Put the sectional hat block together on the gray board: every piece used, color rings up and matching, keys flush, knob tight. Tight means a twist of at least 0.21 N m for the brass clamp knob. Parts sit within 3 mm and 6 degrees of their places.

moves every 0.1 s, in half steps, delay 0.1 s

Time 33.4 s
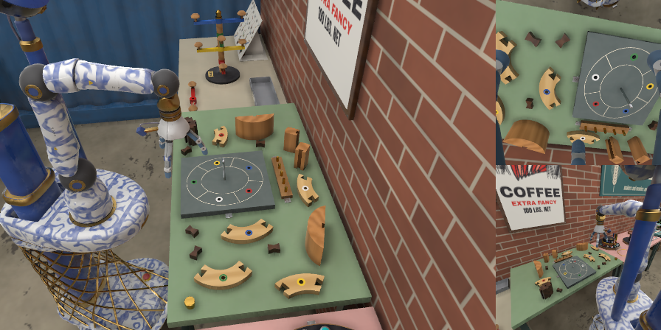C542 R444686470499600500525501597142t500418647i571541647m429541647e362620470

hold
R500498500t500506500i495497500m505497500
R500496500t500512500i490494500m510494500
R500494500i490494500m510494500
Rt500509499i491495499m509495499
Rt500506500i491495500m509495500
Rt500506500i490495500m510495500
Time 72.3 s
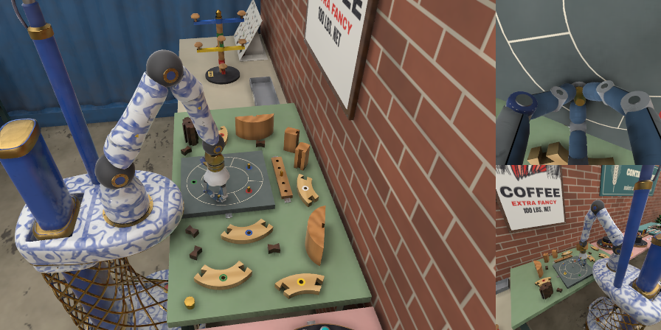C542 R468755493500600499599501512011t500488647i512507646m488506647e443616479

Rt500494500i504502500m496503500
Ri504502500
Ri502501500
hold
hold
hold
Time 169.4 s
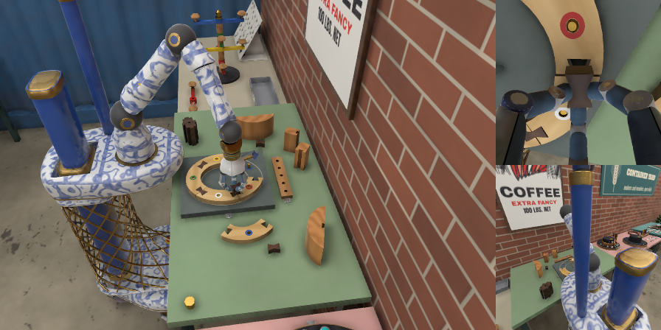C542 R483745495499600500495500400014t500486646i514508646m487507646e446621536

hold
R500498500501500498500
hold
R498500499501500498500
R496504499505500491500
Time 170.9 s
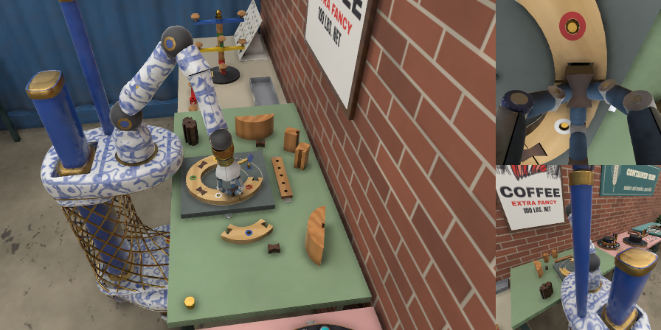C542 R482749495511599504493505400014t500486646i514508646m487507646e445619527

R503500500500502500500
R502500501500502503500
R502502501497500507500
R504504501493500512500
R506504502493500515500
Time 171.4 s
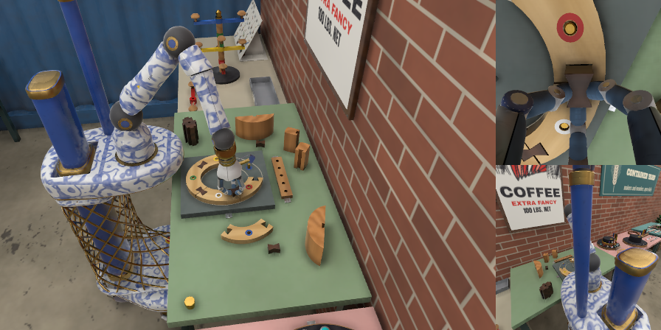C542 R482749495507600503492503400014t500486646i514508646m487507646e446620529

R503504503494500513500
hold
R500502500497500503500
hold
hold
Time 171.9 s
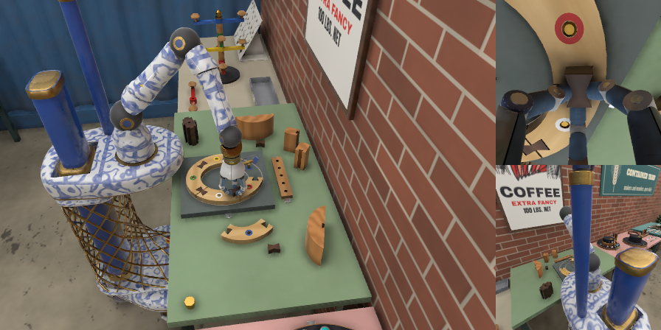C542 R483750495500600499492499400014t500486646i514507646m487507646e449624536

Rt500511495i487491492m513492492
Rt500502499i497498499m502499499
Rt500499500i501500500m499500500
Rt500499500i501501500m499501500
Rt500499500i501501500m499501500
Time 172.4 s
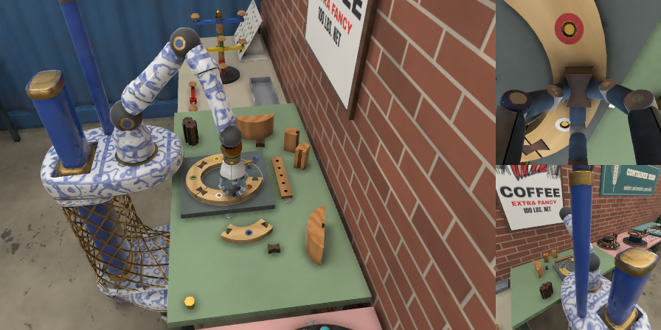C542 R483750495500600499492499400017t500484647i515508646m486507646e449624536

Rt500498500i502501500m498501500
Rt500497499i502502500m497502500
Rm498501500
Ri501501500m498501500
Rt500499500m499501500
R500494500
R500480500
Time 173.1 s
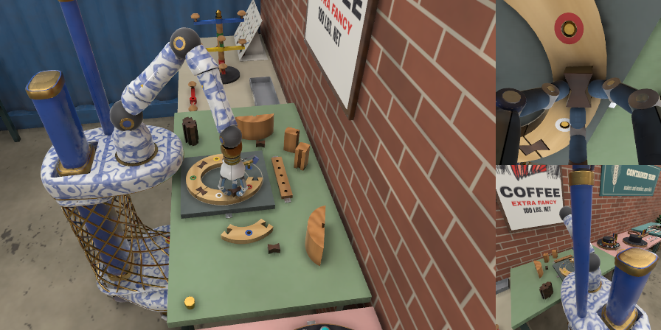C542 R482750495500600499492499400024t500480646i518510646m483509646e449624535

R500472500t500499500
R500476500
R504486501
R513494503503498500500
R516498505
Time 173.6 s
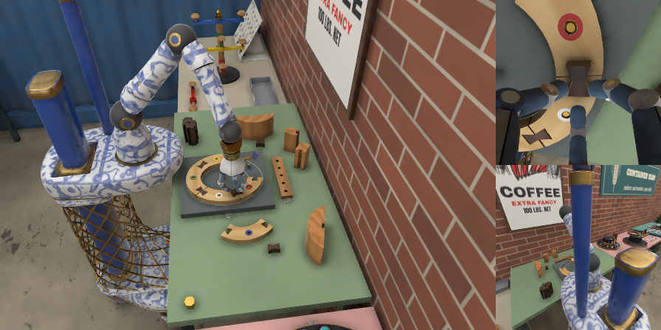C542 R483745495500600499492499400025t500479646i518510646m482510646e446621537

R510500503
hold
hold
Rt500503500i497498500m503498500
Rm504498500
Rt500504500i496498500
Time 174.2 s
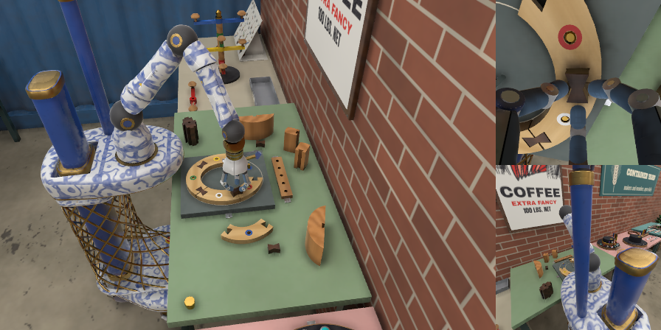C542 R485744496500600500493500400024t500480646i517510646m483510646e447622536

Rt500504500i496498500m504498500
Ri496498500m504498500
Rt500504500i496498500m504498500
Rt500504500i496498500m504498500
Ri496498500m504498500
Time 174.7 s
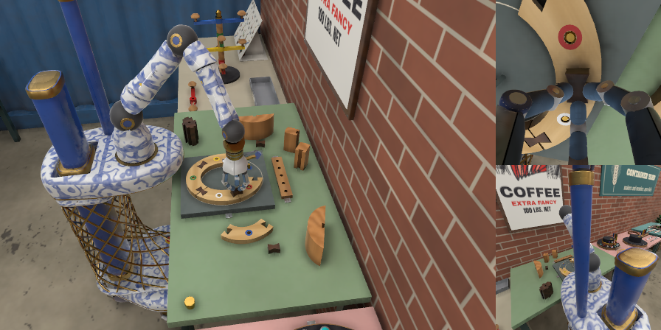C542 R485744496500600500493500400011t500486646i511507646m489506646e447622536

Rt500504500i496498500m504498500
Rt500504501i496497500m504498500
Ri496497500m504497500
Rt500504500i496497500m504498500
R500502500t500502499i498499499m502499499
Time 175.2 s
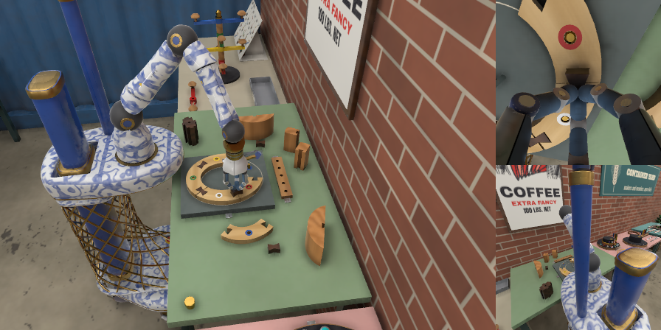C542 R485744496500600500493500400001t500491647i507504647m493504647e447622536

R500510500t500505498i494497497m506497497
R500516500
R500518500t500505498m506497497
R500520500i494497497
R501526498
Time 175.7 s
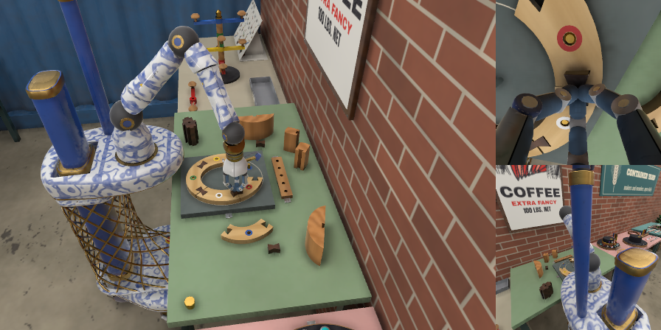C542 R485746496500600500493500400000t500492647i507503647m494503647e448623536

R500528500
R500524500502500501500
R500522500t500505498i494497497m507497497
Rt500509496i489494494m511494494
Rt500511494i486492491m514492491
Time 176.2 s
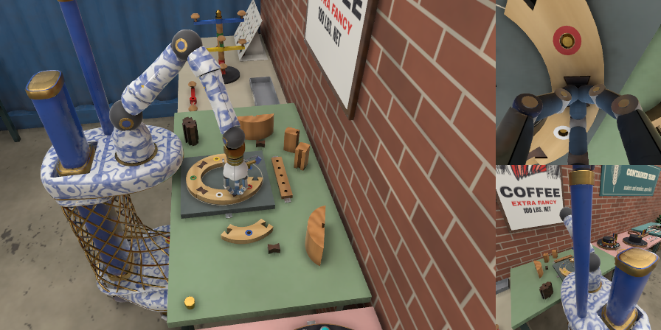C542 R485750495500600500493500400000t500493647i506503647m494503647e451625535

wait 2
R499500502t500507497i491495495m509495495
R499484502500502500500t500506497i492496496m508496496
R500468500500516500500
R500458497500532500500t500506497
R504458485500548500500t500494500i503502499m498502499
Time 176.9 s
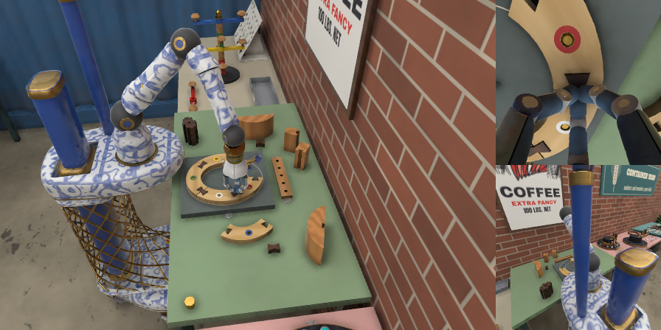C542 R485746495500600500485500401000t500493647i506503647m494503647e448623537

R508466471499560502500t500473502i524514502m476514502
R513484452499564502500t500462501i533519501m467519501
R517502434500566500500t500462500i536521500m464521500e539536490
R519510425500568500500
R519510425500568500500t500489498
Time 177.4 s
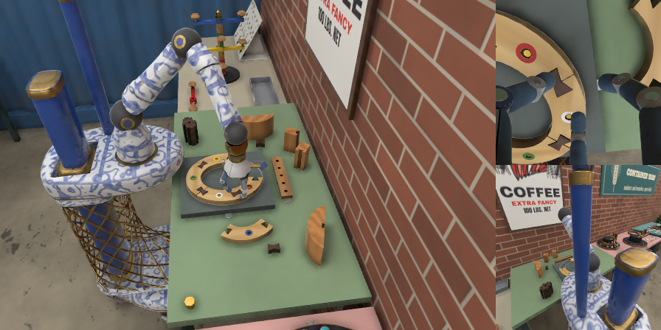C542 R488741484499600500434500425072t500454648i538522648m463522648e454629536

R518508427498566499500
R518508427498566499500
R519508425498568499500
R518510427500568500500
R517514431500566500500
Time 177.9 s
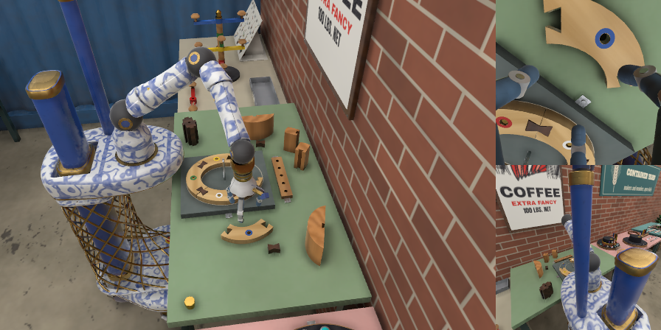C542 R493743464499600500402499478090t500447646i546527647m454526647e464641526

R515520440498566499500
R509526456498560499500
R507532472498550499500
R503530487498538499500e514532496
R501524496498526499500
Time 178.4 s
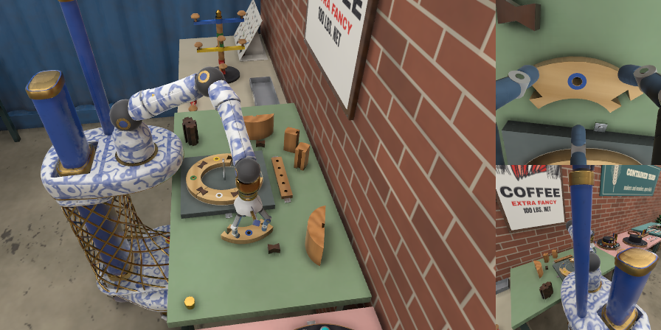C542 R496750452499600500405499531090t500447646i546527647m454526647e469652520

R500514500500514500500
hold
hold
hold
R500518500
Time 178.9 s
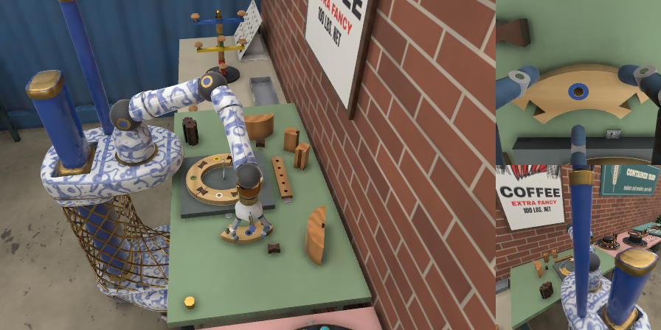C542 R496753452499600500408499540090t500447646i546527647m454526647e470654520

R500536500
R500540500
R500532500t500503500i498499500m502499500
R500520500t500509500i493496500m507496500
Rt500512500i490494500m510494500
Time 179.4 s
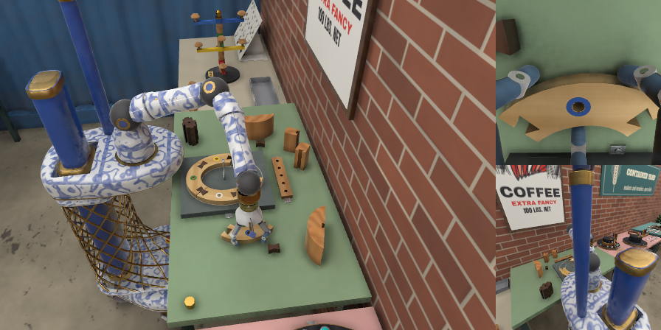C542 R496761452499600500408499540085t500450646i544526647m456525647e471658518

Rt500512500i490494500m510494500
Rt500507500i499500500
Rt500501500i495498499m505497499
Rt500507498i487493497m514492497
Rt500514496i477488493m522487493
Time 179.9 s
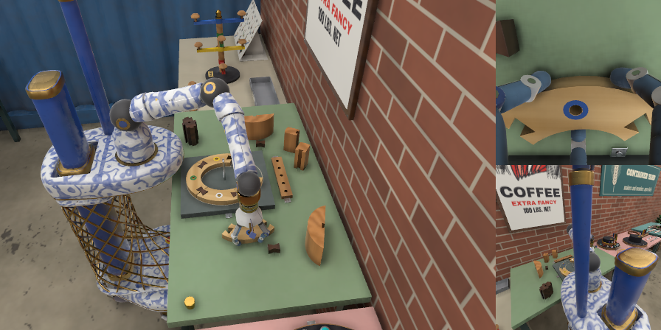C542 R496761452499600500408499540069t500460646i538521647m462522647e471658518

R500496500t500515496m522488493
R500484500i483495495m523487492
R500470500500498500500i486499497m524486492
R499456502500486500500t500511497i486500497m523485492
R498450506500472500500i485501497m522485493
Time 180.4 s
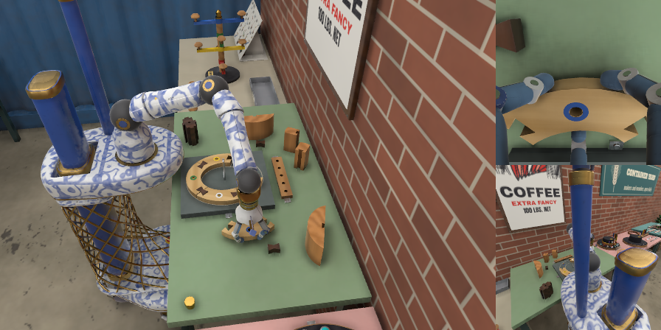C542 R496756452499600500407499536062t500463646i533515645m462522647e470655519

R500452528500460500500m521485493
R501462552500452500500e483460543
R503476577500448500500i485501497e483462556
R502484587500448500500
R504488591502448501500
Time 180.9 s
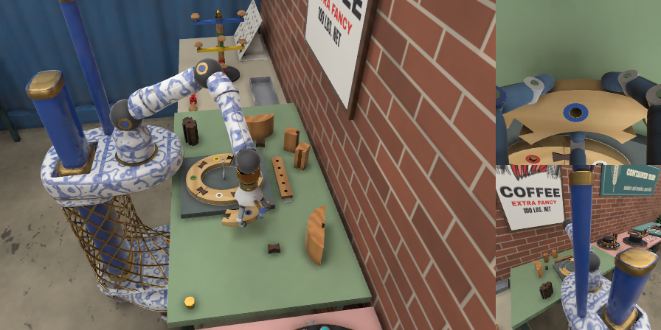C542 R497747467500600499400500493062t500464645i531517645m460522647e465643530

R503490592502448501500
R503490592502448501500t500510497i486501497m523485493
R503490592500448500500
R504490591500448500500
R504488591502448501500
